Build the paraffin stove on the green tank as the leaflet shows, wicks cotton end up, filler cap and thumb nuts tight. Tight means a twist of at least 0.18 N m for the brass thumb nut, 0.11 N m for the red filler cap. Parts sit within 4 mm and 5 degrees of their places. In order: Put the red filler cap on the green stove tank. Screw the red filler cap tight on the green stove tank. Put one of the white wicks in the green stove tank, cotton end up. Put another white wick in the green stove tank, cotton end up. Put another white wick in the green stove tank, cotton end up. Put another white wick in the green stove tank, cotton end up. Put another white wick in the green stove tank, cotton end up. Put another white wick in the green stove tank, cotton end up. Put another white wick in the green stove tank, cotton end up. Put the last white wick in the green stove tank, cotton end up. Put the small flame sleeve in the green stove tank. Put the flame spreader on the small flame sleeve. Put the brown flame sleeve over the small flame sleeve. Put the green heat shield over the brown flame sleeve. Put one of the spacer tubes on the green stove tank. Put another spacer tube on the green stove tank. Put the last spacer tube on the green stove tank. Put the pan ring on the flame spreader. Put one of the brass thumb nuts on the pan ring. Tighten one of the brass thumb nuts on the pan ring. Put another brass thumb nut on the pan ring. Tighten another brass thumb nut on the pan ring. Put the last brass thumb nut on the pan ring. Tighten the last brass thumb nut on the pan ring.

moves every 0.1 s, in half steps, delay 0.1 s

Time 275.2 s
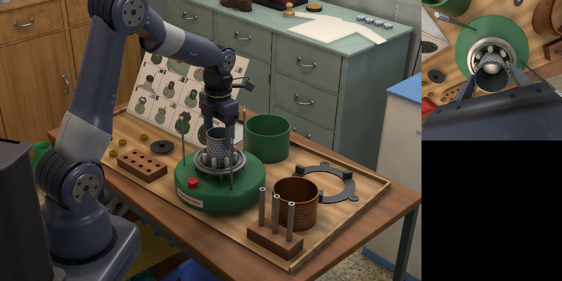C530 R502695583500600500559500419078e452587535

R498462501500500500497
R495444504500500500507
R488438514500500500490
R467454540
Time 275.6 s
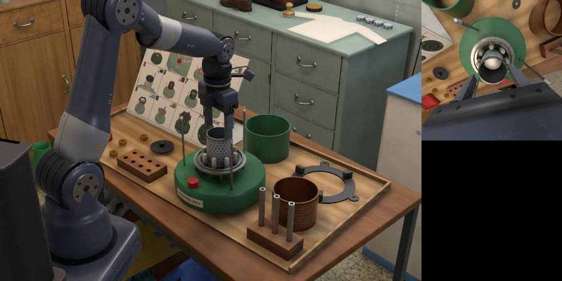C530 R502686584501600500559500419074e450586532

R445480566500500500486
R432502578
R431514581501500502489
R431522581
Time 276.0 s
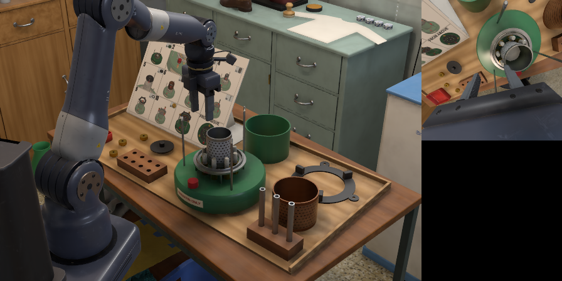C530 R488683601501600500559499419047e445586538

R432528578500500500488
R434534577
R436542577503498501496
R439550572
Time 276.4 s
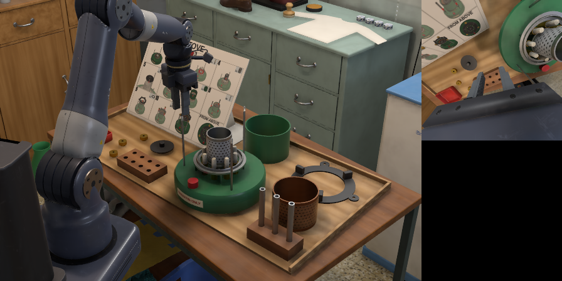C530 R473691618501600499559499419032e443592551

R442558569
R448570561
R458580551
R469582535
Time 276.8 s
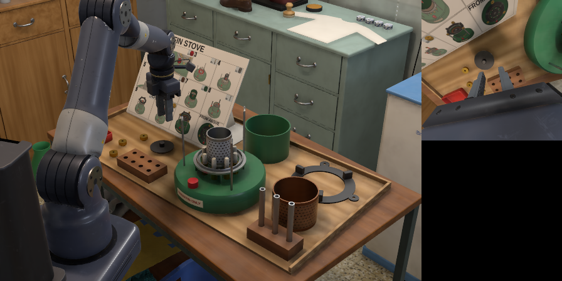C530 R461706632500600500559499420032e441601565

R481576521
R492556509
R499532503
R499514498500500500500
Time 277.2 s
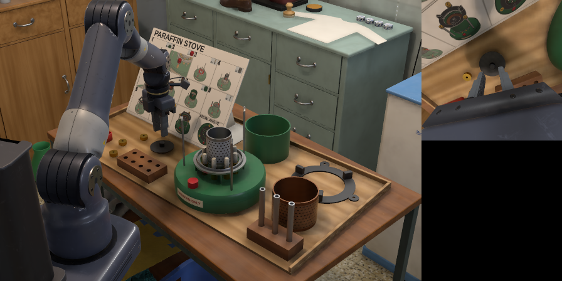C530 R459719636500600500559500420032e441607571

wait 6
R501498497
hold
hold
hold
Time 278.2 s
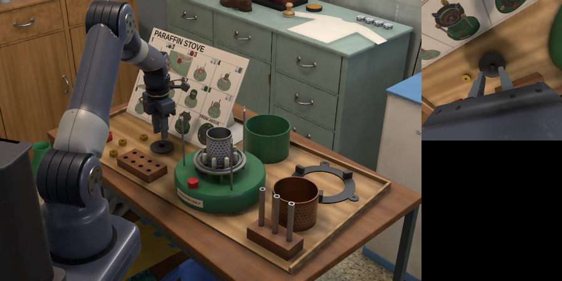C530 R459720635500600500559500420032e441608572

R501508497
R503520497
R503532497
R503534497
R501528497
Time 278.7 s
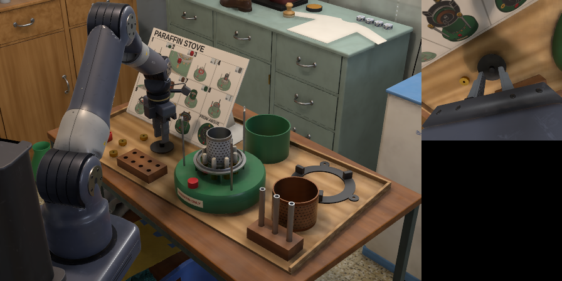C530 R459725635500600499559499420032e442611574

R499518496
R499508498
hold
hold
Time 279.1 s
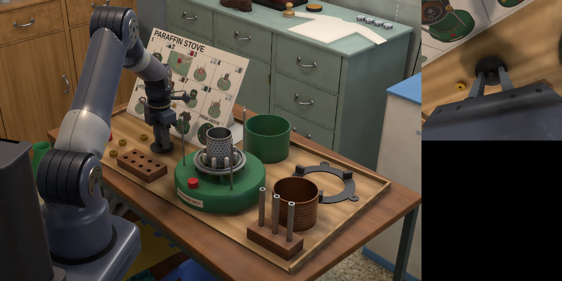C530 R459729635500600500559500420032e442613575

R501498497500502500468
hold
R499498498
hold
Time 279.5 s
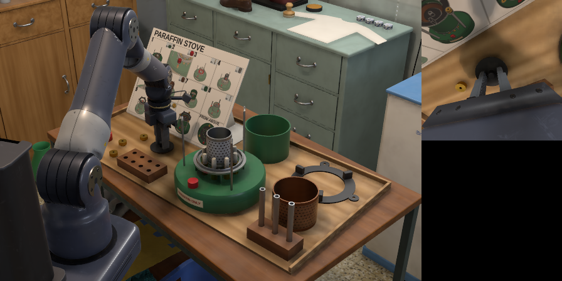C530 R460729635500600499559499419017e442613575

hold
hold
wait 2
R501482497
R503462495
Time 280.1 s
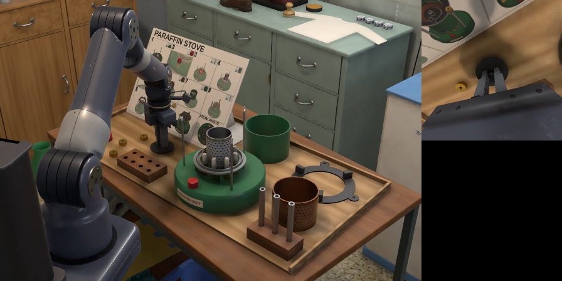C530 R459728635500600499559499419015e442613575

R508436487
R516414478
R527408466
R536412455
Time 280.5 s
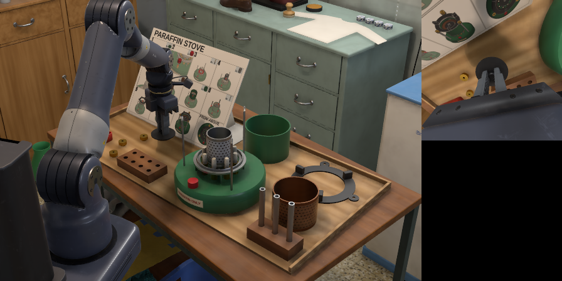C530 R463711631500600500559500419015e442602566

R544420446500498500500
R548424441
R551428436
R553436435
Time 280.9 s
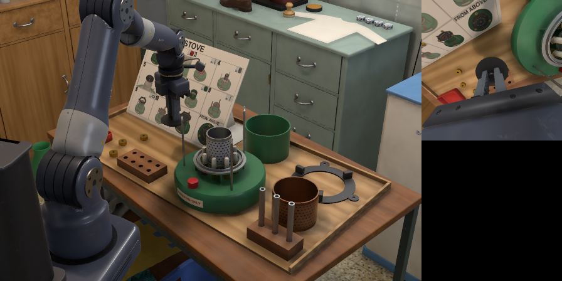C530 R473694618500600500559500420015e443592552

R556438432
R557442429
R557446429
R559452429
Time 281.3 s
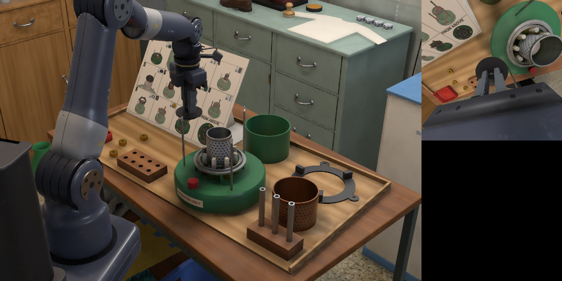C530 R486681603500600500559500420015e444586539

R562460426
R562470424
R556490432
R545510444
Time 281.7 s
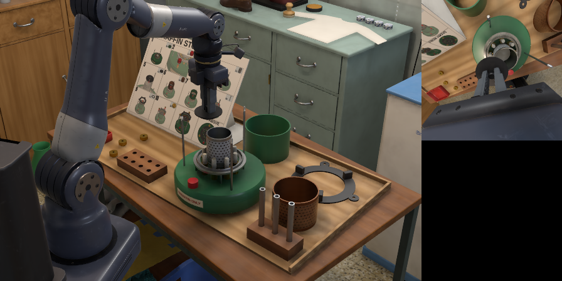C530 R497675589500600500559500420015e445584532

R527522466
R512522486
R503514497
hold
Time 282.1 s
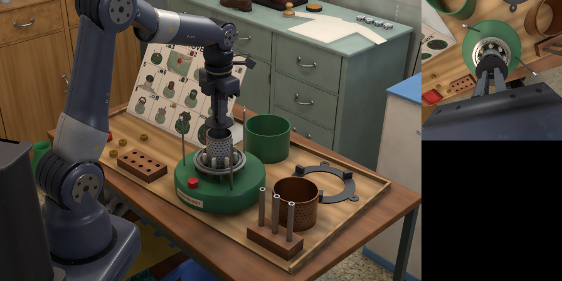C530 R503680583500600500559500419015e448584530

hold
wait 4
R498500501
hold
hold
